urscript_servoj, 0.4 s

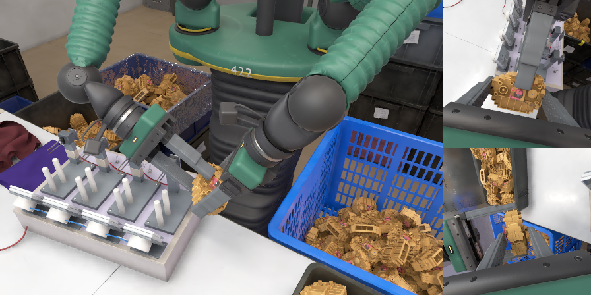R joints 0 52 7 80 58 62 -34, 572 59 253, -3 81 -59, 3 -59 -81, 45. L joints 35 57 50 85 -6 50 -86, 574 84 235, 3 -58 -81, -100 -5 0, 90. Torso joints 679. Camera 962 275 685, -71 -31 -63, -40 92 -1
servoj([-0.0025, 0.9142, 0.1284, 1.4041, 1.0125, 1.0763, -0.5962]) # right
rq_move(152) # right
servoj([0.6177, 0.9869, 0.8721, 1.4869, -0.0981, 0.8727, -1.5014]) # left
rq_move(46) # left
set_torso([0.679])

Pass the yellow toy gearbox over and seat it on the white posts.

servoj([-0.0005, 0.9160, 0.1295, 1.4034, 1.0125, 1.0763, -0.5998]) # right
rq_move(197) # right
rq_move(56) # left
